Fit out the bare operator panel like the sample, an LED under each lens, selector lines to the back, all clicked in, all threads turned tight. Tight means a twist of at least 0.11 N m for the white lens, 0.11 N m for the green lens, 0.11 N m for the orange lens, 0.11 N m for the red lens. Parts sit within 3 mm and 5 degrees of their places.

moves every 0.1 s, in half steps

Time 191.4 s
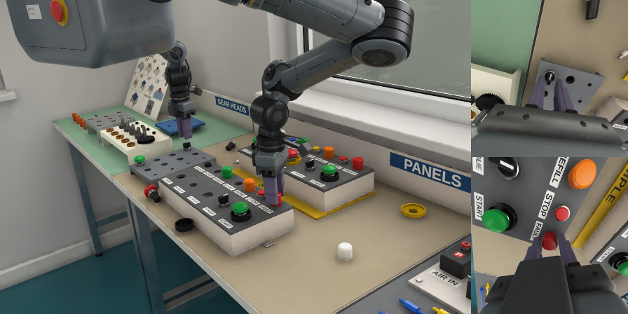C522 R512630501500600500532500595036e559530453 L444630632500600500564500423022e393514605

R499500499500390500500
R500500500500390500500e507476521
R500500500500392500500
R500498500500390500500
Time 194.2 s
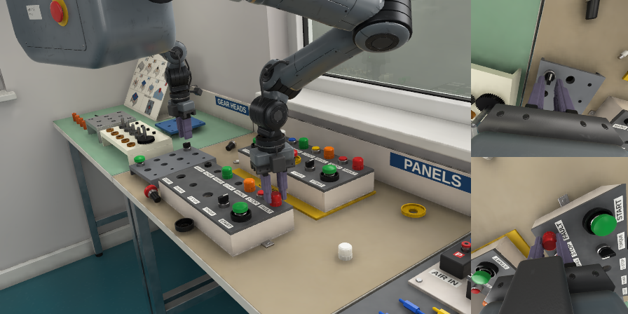C522 R511630501500600500404500472028e560526458 L444630632500600500564500423022e393514605

R500500500500610500500e496518482
R500500500500608500500
R500500500500610500500
R500500500500610500500
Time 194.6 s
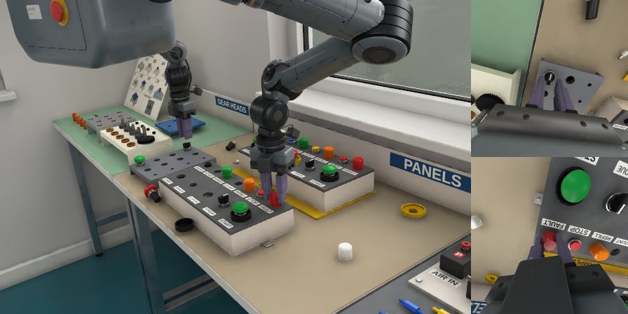C522 R511630501500600500421500561028e559530453 L444630632500600500564500423022e393514605

R500500500500610500500
R500500500500610500500e495514486
R500500500500610500500
R500500500500610500500
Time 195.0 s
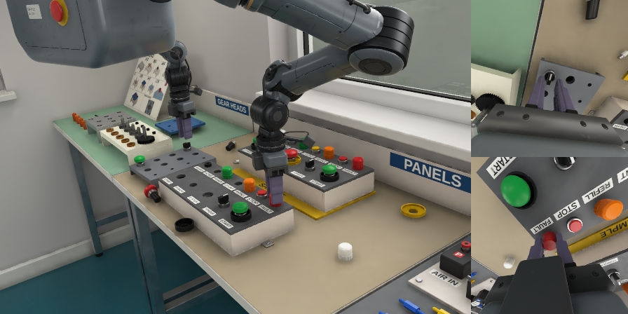C522 R511630501500600500492500600028e558534450 L444630632500600500564500423022e393514605

R500500500500610500500
R500500500500608500500
R500500500500610500500e493514490
R500500500500610500500
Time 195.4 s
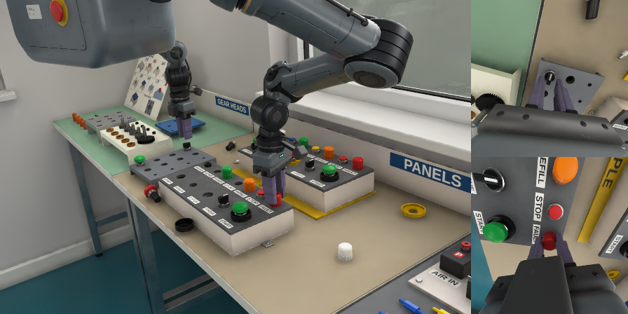C522 R511630501500600500569500573028e556538446 L444630632500600500564500423022e393514605

R500500500500608500500e493512493
R500500500500610500500e500500500
R500500500500610500500
R500500500500610500500e500500500
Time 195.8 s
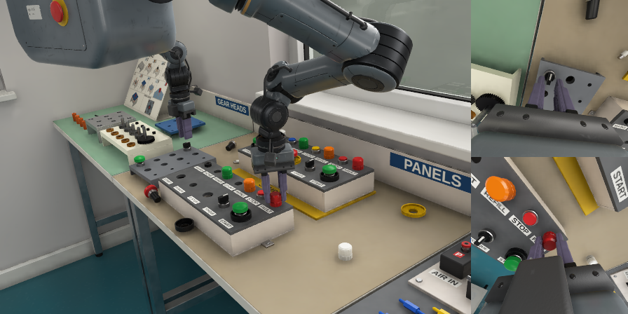C522 R511630501500600500600500498028e555540445 L444630632500600500564500423022e393514605

R500500500500608500510e503496503
R500500500500598500508
R500500500500580500500
R500500500500546500500
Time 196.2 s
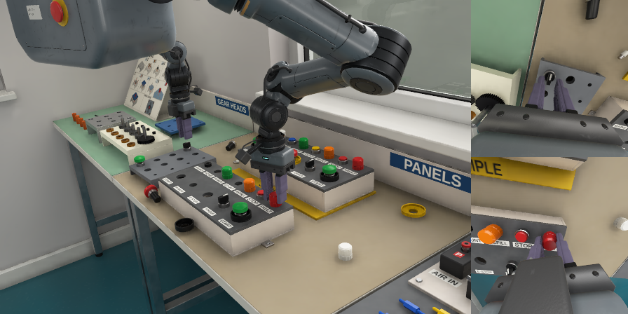C522 R511630501500600500578500437028e554541445 L444630632500600500564500423022e393514605

R500500500500516500500
hold
hold
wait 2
R500500500500454500500
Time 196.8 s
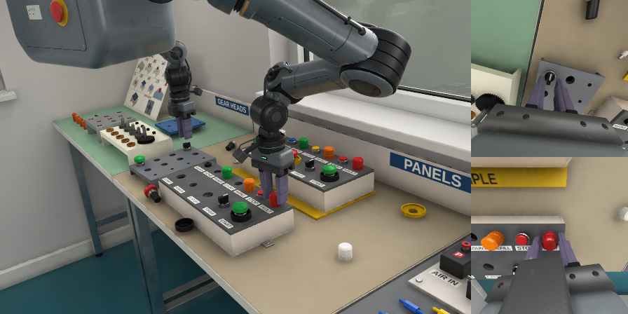C522 R511630501500600500569500427036e554541444 L444630632500600500564500423022e393514605

R500500500500408500500e511482512
R500500500500392500500
R501500501500390500500
R500500500500390500500
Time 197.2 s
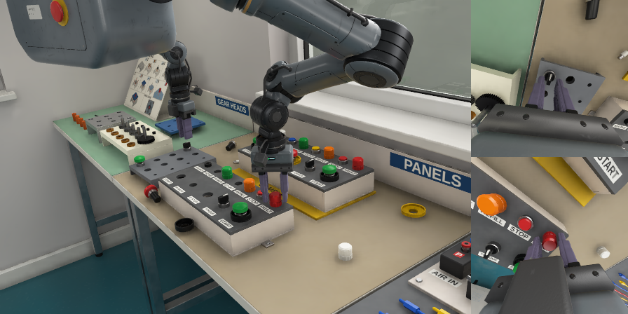C522 R512630501500600500600500494036e556538447 L444630632500600500564500423022e393514605

R499500499500390500500e511480517
R500500500500390500500
R501500501500390500500
R500500500500390500500
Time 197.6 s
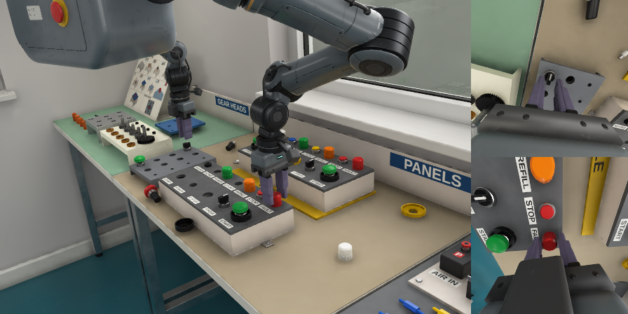C522 R511630501500600500571500570036e558534450 L444630632500600500564500423022e393514605

R500500500500392500500e508478520
R500500500500392500500
R500498500500390500500
R499500499500390500500
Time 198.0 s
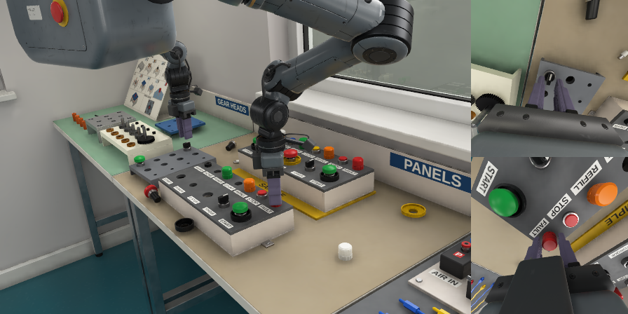C522 R511630501500600500496500600036e560529454 L444630632500600500564500423022e393514605

R500500500500390500500e507476521
R500500500500390500500
R500500500500390500500
R500500500500392500500
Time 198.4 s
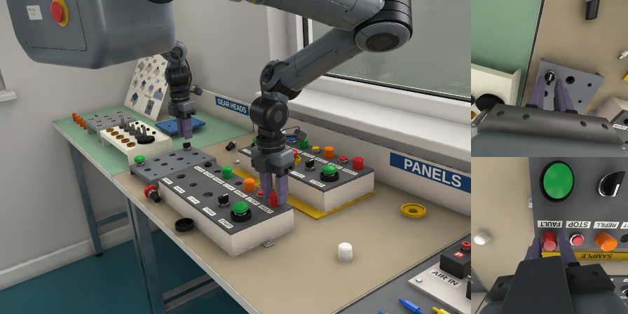C522 R511631501500600500423500564036e561525459 L444630632500600500564500423022e393514605

R500500500500392500500e504474524
R500500500500390500500
R500498500500390500500
R500500500499390501500
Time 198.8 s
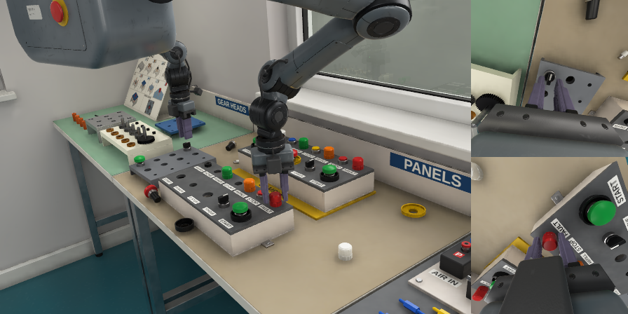C522 R512631501501600500400501497036e561519464 L444630632500600500564500423022e393514605

R500500500499390501500
R501500501500390500500e500492508
R500500500501390501500e502500496
R500500497500390500500e501498499
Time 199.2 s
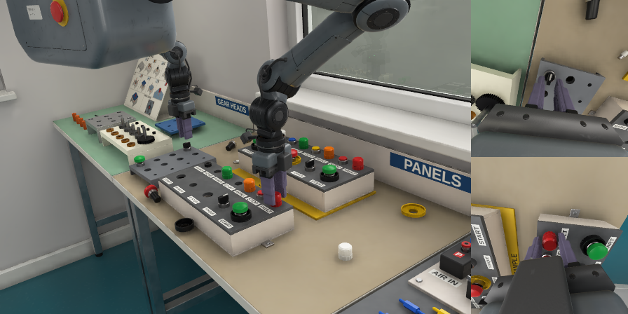C522 R511631501500600500444500417036e561517467 L444630632500600500564500423022e393514605

R500498500500394500486
R499500501500404500500
R500500500500420500500
R500500500500454500500
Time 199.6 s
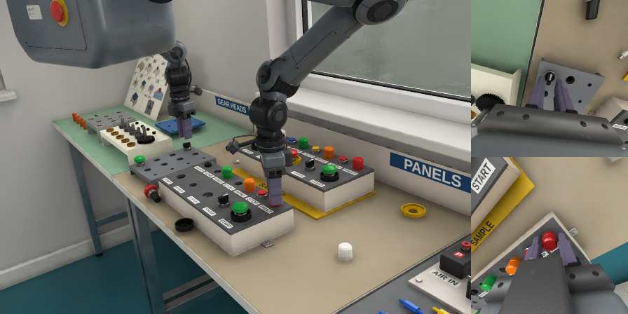C522 R511630501501600500506500400036e561514470 L444630632500600500564500423022e393514605

R500500500500492500500
R500500500500544500500
R500500500500588500500
R500500500500606500500
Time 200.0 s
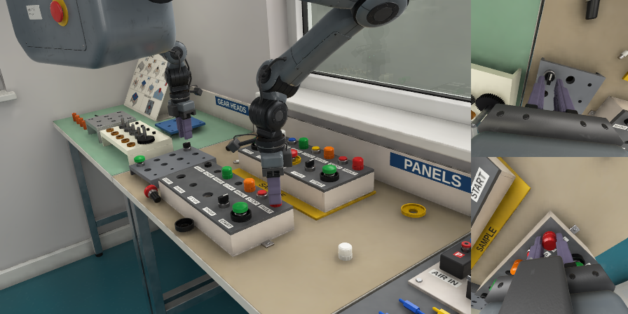C522 R511630501500600500495500400028e561516468 L444630632500600500564500423022e393514605

R500500500500610500500
R500500500500610500500
R500500500500610500500e501520477
R500500500500610500500
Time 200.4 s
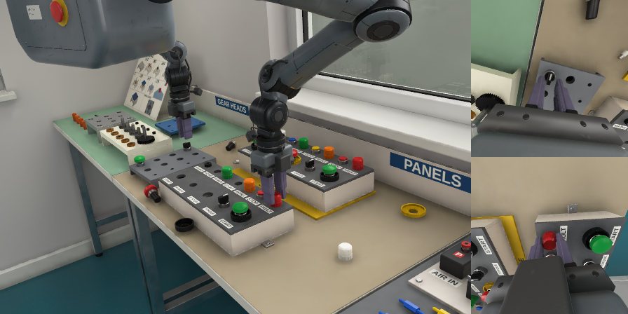C522 R511630501500600500417500445028e561521462 L444630632500600500564500423022e393514605

R500500500500610500500
R500500500500610500500
R500500500500610500500
R500500500500610500500e496518482
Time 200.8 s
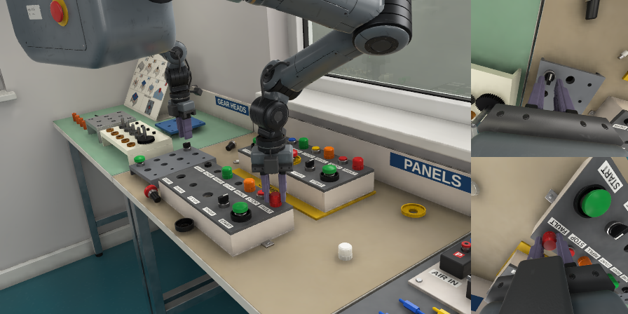C522 R511631501500600500403500525028e560527457 L444630632500600500564500423022e393514605

R500500500500610500500
R500500500500610500500
R500500500500610500500
R500500500500610500500
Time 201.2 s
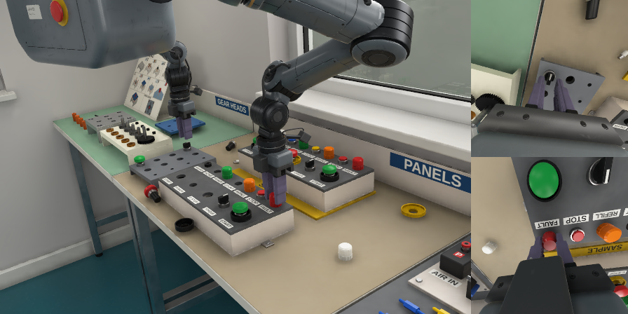C522 R512631501500600500453500588028e559531452 L444630632500600500564500423022e393514605

R500500500500610500500e495516486
R500500500500608500500
R500500500500608500500
R500500500500610500500
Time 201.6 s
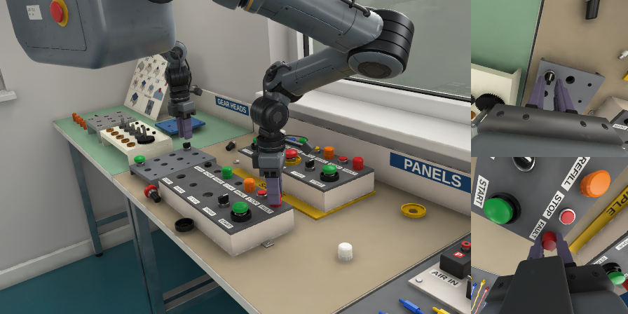C522 R512631501500600500533500594028e557535449 L444630632500600500564500423022e393514605

R500500500500610500500
R500500500500610500500e492514488
R500500500500610500500
R500500500500610500500
